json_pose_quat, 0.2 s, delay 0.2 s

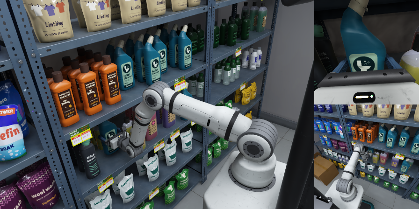R 833 7 133, 99 -14 -1, -14 -99 1, 99. Base. Camera -80 721 921, 54 -69 -49, -81 -58 -6
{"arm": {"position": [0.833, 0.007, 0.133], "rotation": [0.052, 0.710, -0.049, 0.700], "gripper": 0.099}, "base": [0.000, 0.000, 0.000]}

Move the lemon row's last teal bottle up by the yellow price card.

{"arm": {"position": [0.770, 0.017, 0.135], "rotation": [0.052, 0.708, -0.049, 0.702], "gripper": 0.089}}
